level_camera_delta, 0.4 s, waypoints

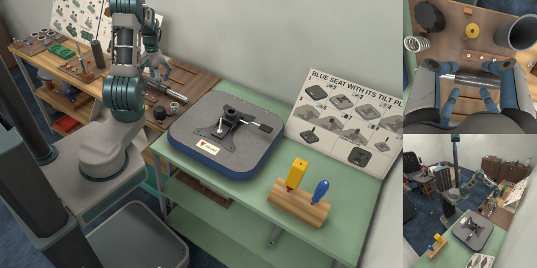R -197 818 1133, 0 100 0, -36 0 93, 73, tips 0 -45 158, 47 0 158, 0 47 157, -47 0 158. Base. Camera 921, 2 72 69, 100 -2 0

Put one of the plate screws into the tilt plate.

R487520462499478500464t500521500i481500500m500481500r519500500 B500500500
